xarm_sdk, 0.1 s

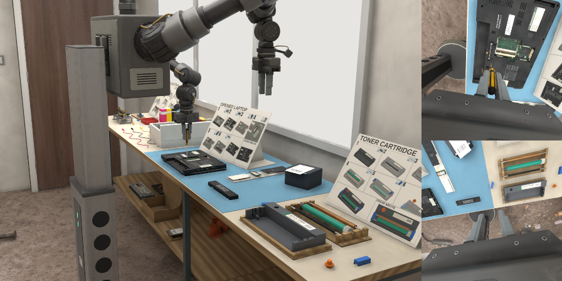R 449 -291 1242, 0 0 -100, -1 -100 0, 30. L 411 278 959, 0 0 -100, 100 -10 0, 14. Base. Camera -498 -1609 1457, 47 85 -24, 88 -48 0
right.set_servo_cartesian([449.2, -290.7, 1241.5, 180.0, 0.0, -0.3])
right.set_gripper_position(231)
left.set_servo_cartesian([410.9, 278.2, 959.2, 179.8, 0.0, 84.3])
left.set_gripper_position(105)
base.move(0.0, 0.0, 0.0)

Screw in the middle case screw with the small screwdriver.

right.set_servo_cartesian([449.2, -290.6, 1241.5, 180.0, -0.1, -0.3])
left.set_servo_cartesian([412.4, 278.5, 959.0, 179.9, 0.0, 115.3])
left.set_gripper_position(0)
